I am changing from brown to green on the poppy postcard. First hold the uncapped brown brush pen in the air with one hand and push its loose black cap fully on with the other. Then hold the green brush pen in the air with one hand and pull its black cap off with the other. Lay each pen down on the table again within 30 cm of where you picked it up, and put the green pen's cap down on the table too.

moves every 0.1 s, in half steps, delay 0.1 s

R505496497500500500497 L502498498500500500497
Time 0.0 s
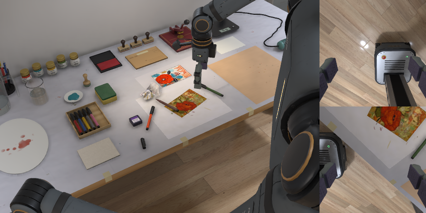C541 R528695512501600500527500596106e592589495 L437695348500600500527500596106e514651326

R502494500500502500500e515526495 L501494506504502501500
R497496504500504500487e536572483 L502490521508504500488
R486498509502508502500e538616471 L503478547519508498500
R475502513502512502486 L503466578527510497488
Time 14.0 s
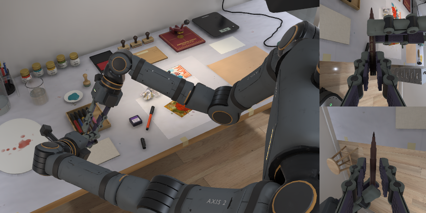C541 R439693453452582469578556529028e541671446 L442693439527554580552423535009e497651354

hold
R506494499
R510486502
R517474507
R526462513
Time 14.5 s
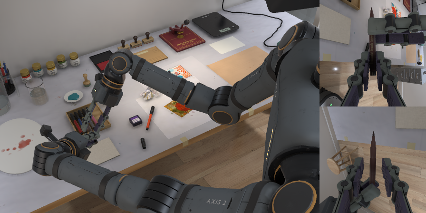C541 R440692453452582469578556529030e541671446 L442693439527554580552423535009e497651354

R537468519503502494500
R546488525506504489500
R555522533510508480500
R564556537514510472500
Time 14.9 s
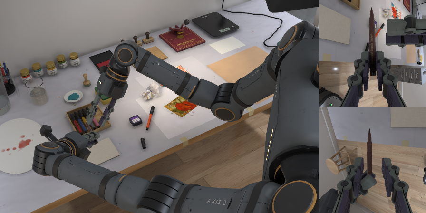C541 R445687456454584471579554529030e544671450 L442693439527554580552423535009e497651354

R570582540517514465500
R573592543517514463500
R575598543518514461500
R575598543520514461500
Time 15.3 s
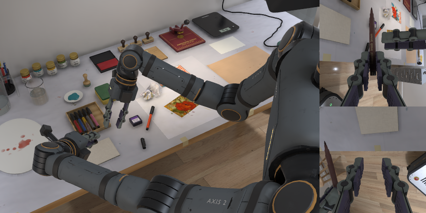C541 R456699463468593482589536526030e548673451 L442693439527554580552423535009e497651354

R574596541519514463500
R570592540519514463500
R563578535516512469500
R548558526513508476500
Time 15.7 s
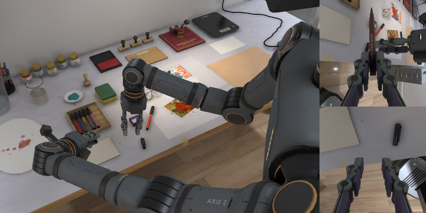C541 R468716471488599493597513521030e551675449 L442693439526554580552423536009e497651354

R532536514509506485500
hold
R506504501503502496500
hold
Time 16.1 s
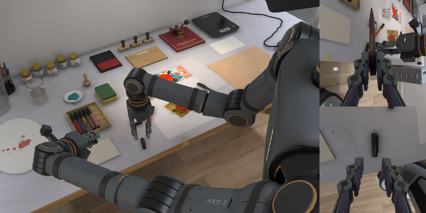C541 R475725475499600499598501517030e552675448 L442693439527554580552423536009e497651354

hold
hold
R502508502500498500496
R502522511500496500500
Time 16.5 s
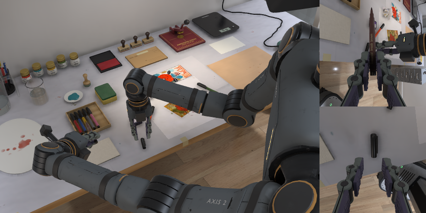C541 R475725475500600500599500517030e552675448 L442693439527554580552423535009e497651354

R500540520500494500500
R499552526500492500500
R500550522
R500542512
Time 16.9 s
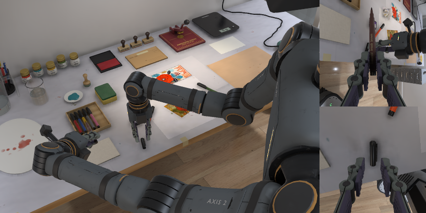C541 R475731478501600499598499520026e551675449 L442693439526555580552423536009e497651354

R501528504502498502500
R502518498
R502508498
hold
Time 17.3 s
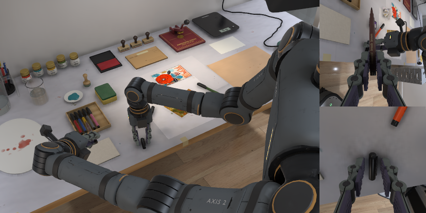C541 R474737480500600499598500522026e550674449 L442693439527554580552423535009e497651354

hold
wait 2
R500498498500500500474
hold
hold
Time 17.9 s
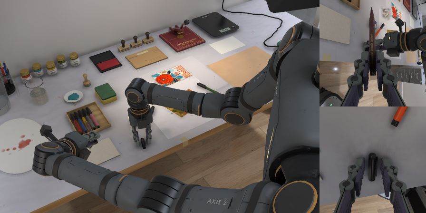C541 R474738480500600500598500522026e550674449 L442693439527554580552423535009e497651354

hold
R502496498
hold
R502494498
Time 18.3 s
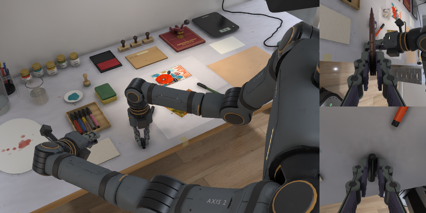C541 R474738480500600500598500522013e550674449 L442693439527554580552423535009e497651354

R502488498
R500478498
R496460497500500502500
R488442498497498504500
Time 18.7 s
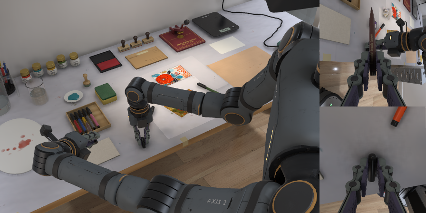C541 R474736480500600500598500522013e550674449 L442693439527554580552423535009e497651354

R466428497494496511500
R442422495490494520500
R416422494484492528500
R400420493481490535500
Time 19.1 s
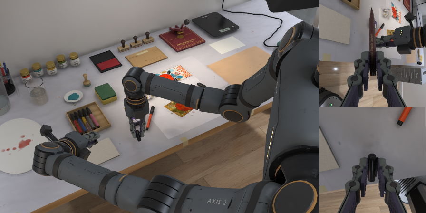C541 R469726479495600497597506524014e548673451 L442693439527554580552423535009e497651354

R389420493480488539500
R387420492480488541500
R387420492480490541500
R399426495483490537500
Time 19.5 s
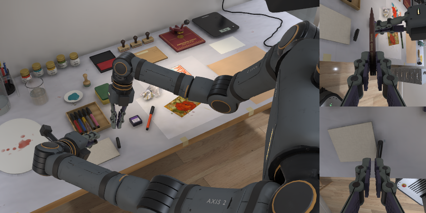C541 R451713478475596484592529528000e540666455 L441693439526554580552423536009e497651354

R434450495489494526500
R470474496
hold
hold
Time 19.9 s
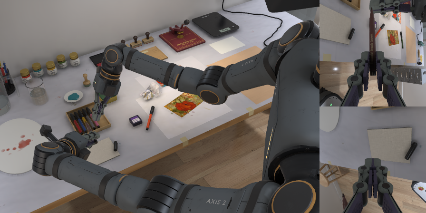C541 R438704478461589475584545529000e534660457 L441693439527554580552423536009e497651354

hold
R507506495503504496510
R512516492504506491511
R523534488507514483500
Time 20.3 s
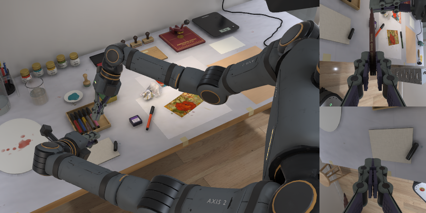C541 R438704478460589476584546529000e534660456 L442693439527554580552423535009e497651354

R531550486512520478517
R538562481516524472500
R541568479516526471510
R541566479516526469500
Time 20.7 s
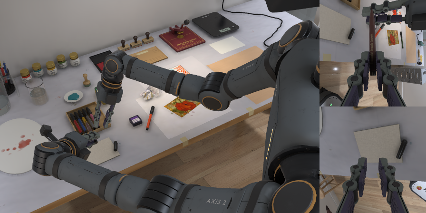C541 R442712476469594485592534522020e535664452 L442693439527554580552423536009e497651354

R540564481516524471505
R531550486513520476500
R523536488509514483500
R514518492506508491500
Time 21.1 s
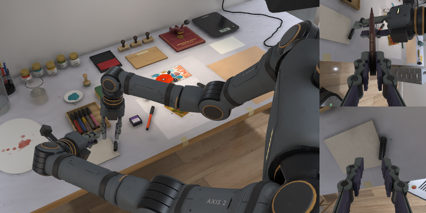C541 R449723473485599496598516510030e534666446 L442693439527554580552423536009e497651354

hold
hold
hold
R503504505500500500497
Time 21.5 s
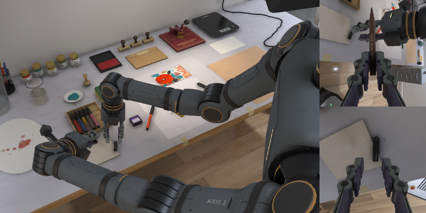C541 R450726473489599499599511507030e533666444 L442693439527554580552423535009e497651354

R502514511
R502526519
R502534519
R503534515500500500500
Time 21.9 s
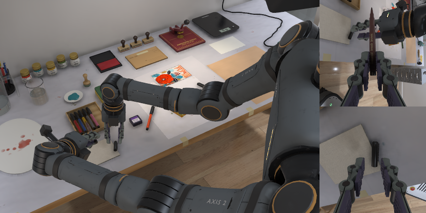C541 R450729475489599499599511507027e533665445 L442693439526554580552423536009e497651354

R503528505
R502522500
R503520496
R503518496
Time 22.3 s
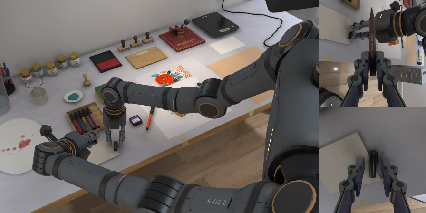C541 R450735476489599499599511507027e531664446 L442693439526554580552423536009e497651354

R503514496
hold
hold
hold
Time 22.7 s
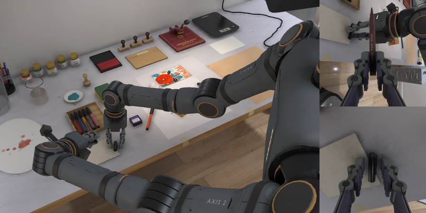C541 R450737476489599499599511507027e530663446 L442693439527554580552423535009e497651354

hold
hold
R502498498
R502496498500500500473
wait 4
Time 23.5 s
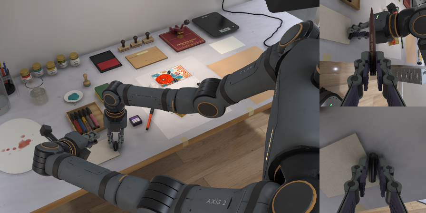C541 R450737476489599499599511507013e530663446 L441693439527554580552423536009e497651354

hold
R502494498
R502488498
R503480496
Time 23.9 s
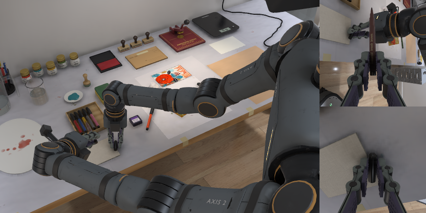C541 R450737476489599499599511507013e530663446 L442693439527554580552423536009e497651354

R501460496
R494440497499498504500
R480422498498492510500
R465412499497486516500
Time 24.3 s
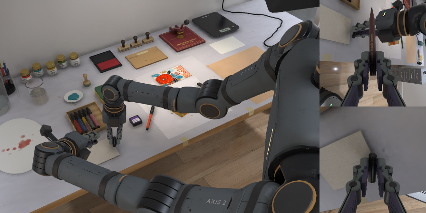C541 R449730476488599499599513508013e532664446 L442693439527554580552423535009e497651354

R449406498495480524500
R439400500496478530500
R433398499495476534500
R431398499495474536500
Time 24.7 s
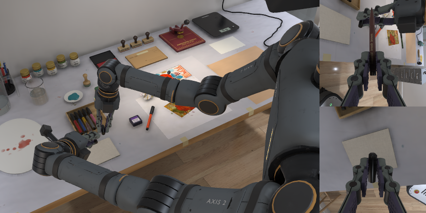C541 R441714477474597495595526518013e531663448 L442693439527554580552423535009e497651354

R438404494495476534500
R449416490494478529500
R469438482496484522500
R487458475497490514500
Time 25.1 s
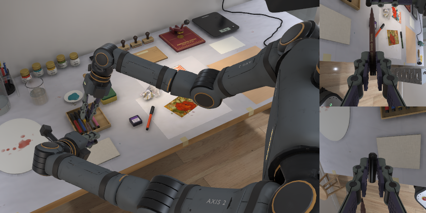C541 R430699476458590487585544530013e529659451 L442693439527554580552423535009e497651354

R501478474
R507488477
R507496485
hold
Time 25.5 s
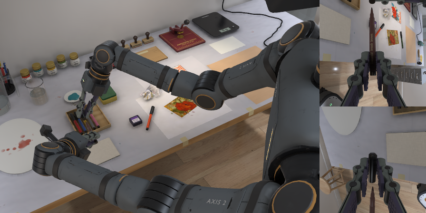C541 R429695472455588485582548532013e530660451 L442693439527554580552423535009e497651354

hold
hold
R503496494
R506496491
R509496485500502500500
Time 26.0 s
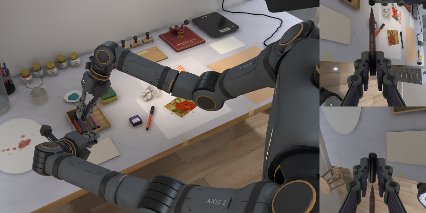C541 R430695472455588485582548532013e530661451 L442693439527554580552423536009e497651354

R512496480
R516496472
R517494467
R517492463
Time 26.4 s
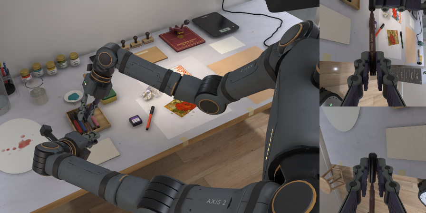C541 R431695469455588485582548531013e532663449 L442693439527554580552423535009e497651354

R518492461
R517494465
R516494469
R513494474
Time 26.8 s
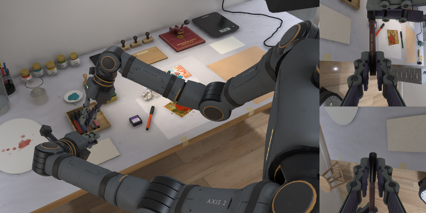C541 R434694463454588486582548531011e534666446 L442693439527554580552423535009e497651354

R510494478
R508496479
R508496479
hold
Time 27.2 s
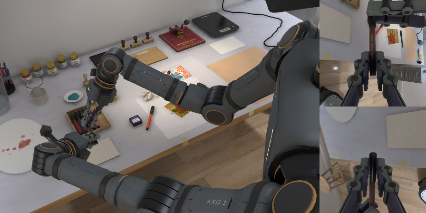C541 R435694460454588487582547531011e536668444 L442693438527555579552422535009e497651353

R507496485
hold
hold
R503496493
R500498498
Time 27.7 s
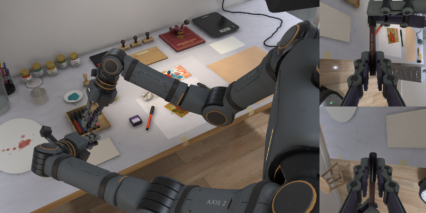C541 R436694460454588487582547531011e536669443 L442693438528555579552422535009e497651353

R497498504
R497498507
R497498506
R499498504
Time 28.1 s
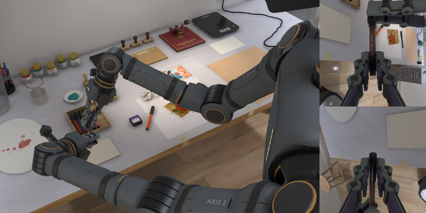C541 R435694461455588485582548531011e535668445 L442693439527555579552423536009e497651354

hold
hold
L505496495500500500525
hold
hold
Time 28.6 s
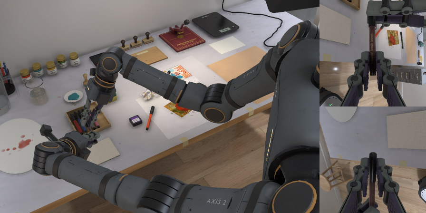C541 R435694461455588485582548531011e535667445 L441693439526555579552423536009e497651354

L503498496
hold
hold
L503496494
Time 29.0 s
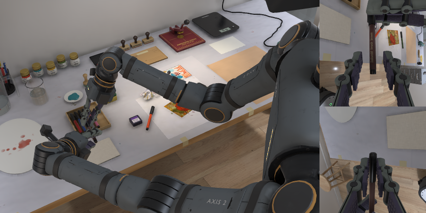C541 R435694462455588485582548531011e535667445 L442693439526555579552423536034e497651354

L500492488
L498486479
R504498499 L492476466
R511502504502500498500 L490468455
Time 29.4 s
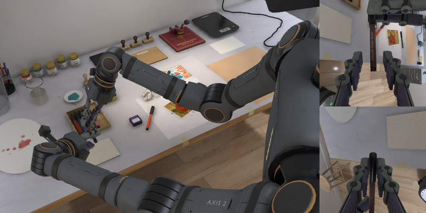C541 R435694462455588485582548531011e535667445 L441692437526555579552423536034e497652353

R529512518505500495500 L492470458
R550524536508500491500 L494476466
R575538555511498488500
R592548571513498484500
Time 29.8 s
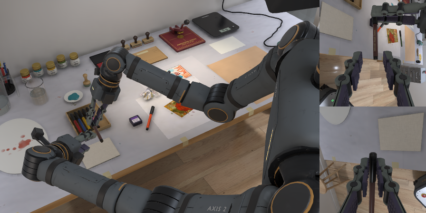C541 R440697465458590488584544533011e538668447 L439687431526555579552423536034e498655350

R603554579516498483500
R604554581516500481500
R605554580516500481500
R603554577516500481500
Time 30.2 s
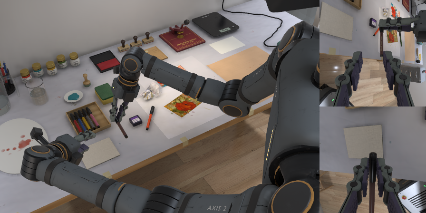C541 R457706479467594495587533537011e550671454 L439687431526555579552423536034e498655350

R605554578516498481500
R605554580516498481500
R605554580516498481500
R605554580516500481500
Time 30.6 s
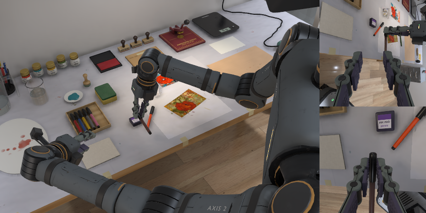C541 R475716493477597504590519540011e562671462 L439687431526555579552423536034e498655350

R603552577518500481500
R600554574518500481500
R585556564513498484500
R566558550511500488500
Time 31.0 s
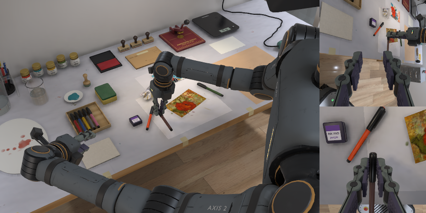C541 R492726506488598513591505541011e574669468 L439687431526555579552423536034e498655350

R541554528
R520546512505500497500
R508530502
R502516498
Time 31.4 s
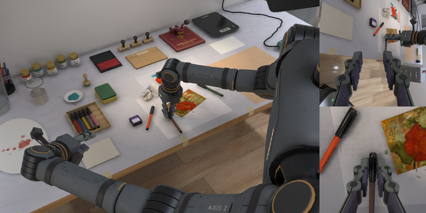C541 R499736512492598516591500542011e577669468 L439687431526555579552423536034e497655350

hold
hold
R502498498
hold
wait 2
